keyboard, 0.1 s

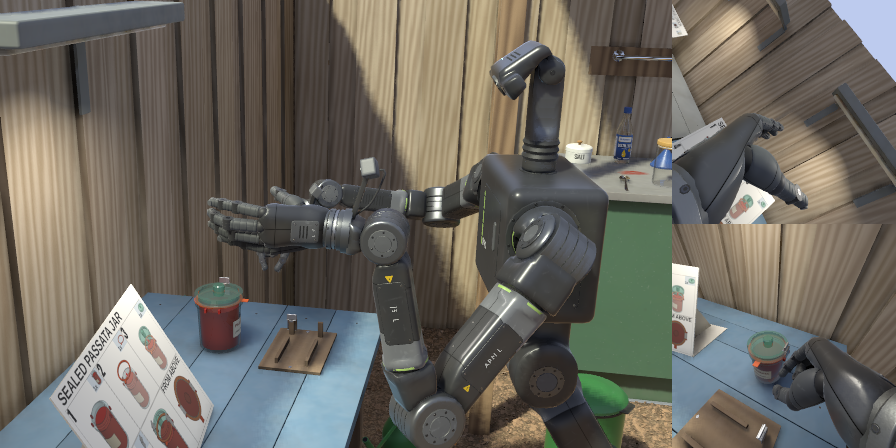R -141 676 1745, -11 84 -53, -99 -9 6, 5, tips 15 32 124, 15 62 126, 7 43 74, -10 40 66, -21 39 59. L -130 342 1160, -69 -10 72, 73 -1 69, 96, tips 15 12 123, 21 -106 124, 4 -106 125, -13 -107 122, -28 -104 102. Base. Camera 1692, 0 31 95, 100 -2 0

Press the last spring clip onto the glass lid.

R> d4 f4 w1 i1 q6
